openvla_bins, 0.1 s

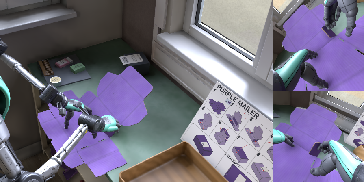R -141 168 1515, -20 56 80, 76 -43 49, 69, tips 15 4 125, 21 88 125, 4 89 125, -12 90 122, -27 91 108. L -261 142 1611, -2 78 63, -88 29 -39, 96, tips 15 9 123, 21 -106 124, 4 -106 125, -13 -107 122, -28 -104 102. Base. Camera 1141, 5 -78 -62

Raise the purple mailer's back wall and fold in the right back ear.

129 128 136 119 137 124 185 128 128 128 128 128 128 128 128 128 128 128 128 128 128 128 128 128 128 128 128 128 227 128 128 128 128 128 128 128 128 128 128 128 128 128 128 128 128 128 128
